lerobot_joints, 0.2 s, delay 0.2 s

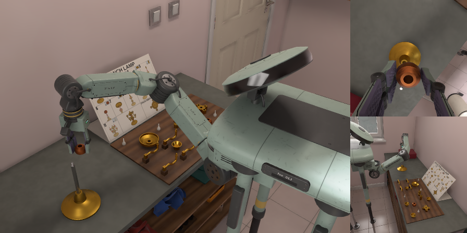R joints 17 119 -77 82 -61 105 -41, 664 262 1079, -1 0 -100, -91 -41 1, 42. Torso joints 616. Base. Camera -133 840 1903, 45 -67 -59, -82 -57 2
{"j1.pos": 16.6, "j2.pos": 119.2, "j3.pos": -77.4, "j4.pos": 82.2, "j5.pos": -61.5, "j6.pos": 105.1, "j7.pos": -41.5, "grip.pos": 35, "t1.pos": 615.5, "forward.pos": 0.0, "left.pos": 0.0, "turn_left.pos": 0.0}

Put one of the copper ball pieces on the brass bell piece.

{"j1.pos": 12.6, "j2.pos": 119.6, "j3.pos": -78.6, "j4.pos": 79.3, "j5.pos": -61.9, "j6.pos": 105.0, "j7.pos": -40.6, "grip.pos": 31, "t1.pos": 615.6, "forward.pos": -0.2, "left.pos": 0.0, "turn_left.pos": 0.0}
